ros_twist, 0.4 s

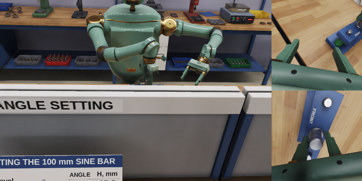R 491 75 148, 1 0 -100, 86 50 1, 37. L 496 307 162, 57 -57 -59, -71 -70 0, 80. Base. Camera 1632 -78 806, -85 7 -53, 5 100 4

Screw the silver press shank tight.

right_twist: {linear: {x: -0.001, y: -0.005, z: -0.001}, angular: {x: 0.00, y: 0.00, z: 0.00}}
right_gripper: {position: 0.000}
left_twist: {linear: {x: 0.000, y: 0.000, z: 0.000}, angular: {x: 0.00, y: 0.00, z: 0.00}}
left_gripper: {position: 0.080}
cmd_vel: {linear: {x: 0.000, y: 0.000}, angular: {z: 0.000}}
